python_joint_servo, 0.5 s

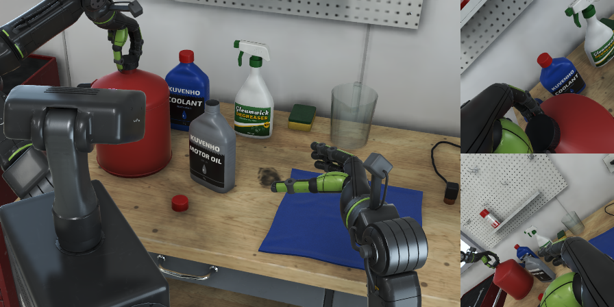R joints 60 29 -4 119 -79 80 -99, 346 -70 1282, -42 89 -18, 90 44 2, 96, tips 15 -12 123, 21 106 124, 4 106 125, -13 107 122, -28 104 102. L joints 36 115 -16 89 94 -79 27, 335 619 1177, 0 0 -100, -80 -60 0, 43, tips 17 -16 125, 23 -74 125, 6 -74 125, -10 -43 56, -22 -42 51. Torso joints 384. Camera -150 -725 1835, 42 73 -55, 87 -49 2
right.servo_j([1.054, 0.502, -0.078, 2.083, -1.373, 1.390, -1.723])
right.gripper.move(0.096)
right.move_thumb(0.015, -0.012, 0.123)
right.move_index(0.021, 0.106, 0.124)
right.move_middle(0.004, 0.106, 0.125)
right.move_ring(-0.013, 0.107, 0.122)
right.move_little(-0.028, 0.104, 0.102)
left.servo_j([0.632, 2.012, -0.284, 1.550, 1.643, -1.375, 0.471])
left.gripper.move(0.043)
left.move_thumb(0.017, -0.016, 0.125)
left.move_index(0.023, -0.074, 0.125)
left.move_middle(0.006, -0.074, 0.125)
left.move_ring(-0.010, -0.043, 0.056)
left.move_little(-0.022, -0.042, 0.051)
torso.move(0.384)

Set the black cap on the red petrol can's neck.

right.servo_j([1.052, 0.502, -0.077, 2.084, -1.373, 1.390, -1.724])
left.servo_j([0.505, 1.804, -0.003, 1.172, 1.970, -1.601, -0.587])
left.gripper.move(0.027)
left.move_thumb(0.015, -0.036, 0.121)
left.move_index(0.022, -0.064, 0.124)
left.move_middle(0.006, -0.064, 0.123)
left.move_little(-0.021, -0.042, 0.051)
